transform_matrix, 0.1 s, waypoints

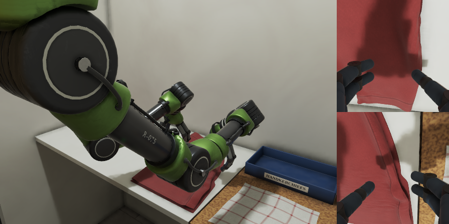R 613 88 79, -6 16 -99, 38 -91 -17, 58, tips 0 -38 146, 12 37 147, -12 37 146. L 586 309 81, 21 -2 -98, -29 95 -8, 60, tips 0 39 145, 12 -38 147, -12 -38 147. Base. Camera 48 -574 588, 46 82 -34, 87 -49 -1
right matrix: 0.925 0.376 -0.060 0.613 0.380 -0.911 0.157 0.088 0.004 -0.168 -0.986 0.079; gripper: 0.058; thumb: 0.000 -0.038 0.146; index: 0.012 0.037 0.147; middle: -0.012 0.037 0.146
left matrix: -0.935 -0.287 0.207 0.586 -0.297 0.955 -0.017 0.309 -0.193 -0.078 -0.978 0.081; gripper: 0.060; thumb: 0.000 0.039 0.145; index: 0.012 -0.038 0.147; middle: -0.012 -0.038 0.147
base: 0.000 0.000 0.000

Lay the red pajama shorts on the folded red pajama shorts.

right matrix: 0.927 0.372 -0.046 0.621 0.375 -0.918 0.127 0.107 0.005 -0.136 -0.991 0.071; gripper: 0.059; thumb: 0.000 -0.039 0.146; index: 0.012 0.038 0.147; middle: -0.012 0.037 0.147
left matrix: -0.931 -0.317 0.178 0.558 -0.326 0.945 -0.017 0.322 -0.163 -0.074 -0.984 0.071
